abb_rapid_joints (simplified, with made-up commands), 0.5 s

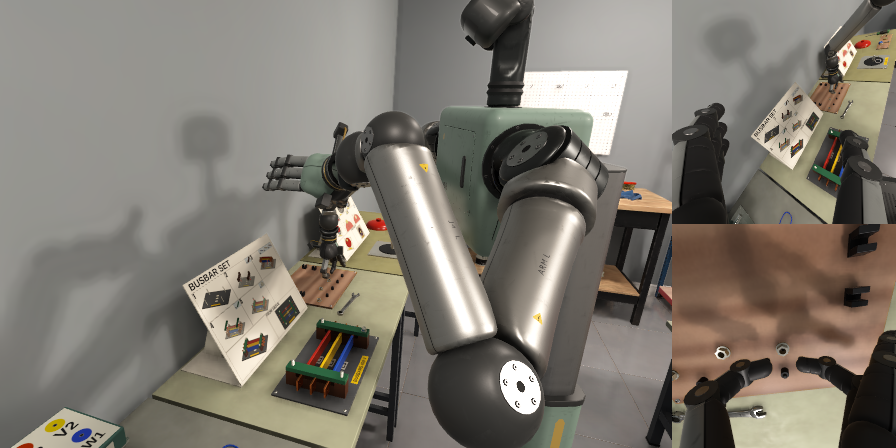R joints 62 71 -108 64 -47 9 -158, 386 -638 874, -2 0 -100, -40 -92 1, 24, tips 0 -21 129, 23 102 130, 0 20 130, -23 100 132. L joints 41 49 -11 144 -69 0 162, 434 46 1381, 37 -85 -37, -88 -21 -42, 126, tips 0 76 145, 23 -74 147, 0 -74 147, -23 -74 147. Torso joints 932. Base. Camera 395 782 1548, -2 -95 -31, -100 2 1
T_ROB_R: MoveAbsJ [62.4,71.2,-108.0,64.3,-46.7,9.2,-158.3], v10, fine, tool0;
T_ROB_R: g_MoveTo 24.0;
T_ROB_R: Set_thumb [0.0,-21.4,128.7];
T_ROB_R: Set_index [23.0,101.6,130.1];
T_ROB_R: Set_middle [0.0,20.2,130.3];
T_ROB_R: Set_ring [-23.0,99.8,131.7];
T_ROB_L: MoveAbsJ [41.2,48.6,-10.7,144.2,-68.9,-0.3,162.5], v10, fine, tool0;
T_ROB_L: g_MoveTo 126.1;
T_ROB_L: Set_thumb [0.0,75.7,144.9];
T_ROB_L: Set_index [23.0,-74.1,146.5];
T_ROB_L: Set_middle [0.0,-74.1,146.5];
T_ROB_L: Set_ring [-23.0,-74.1,146.5];
Set_torso [931.8];
Set_base [0.0,0.0,0.0];

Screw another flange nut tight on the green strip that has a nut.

T_ROB_R: MoveAbsJ [60.5,69.9,-108.0,62.9,-44.3,9.5,-157.7], v30, fine, tool0;
T_ROB_R: g_MoveTo 24.1;
T_ROB_R: Set_thumb [0.0,-21.3,128.6];
T_ROB_R: Set_index [23.0,102.8,129.4];
T_ROB_R: Set_middle [0.0,19.8,130.3];
T_ROB_R: Set_ring [-23.0,103.8,127.7];
